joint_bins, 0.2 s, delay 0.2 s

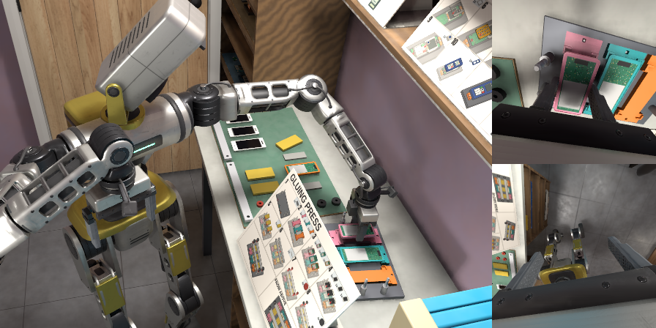R joints 107 41 -64 117 -59 115 -94, 307 -149 419, 0 0 -100, 0 -100 0, 110. L joints 92 72 -125 74 -79 59 56, 407 526 54, 0 0 -100, 85 -53 0, 49. Torso joints 462. Base. Camera 978 -427 1211, -57 49 -66, 62 78 5

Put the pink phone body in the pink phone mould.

128 128 128 128 128 128 128 255 127 128 128 128 128 128 128 94 128 128 128 128
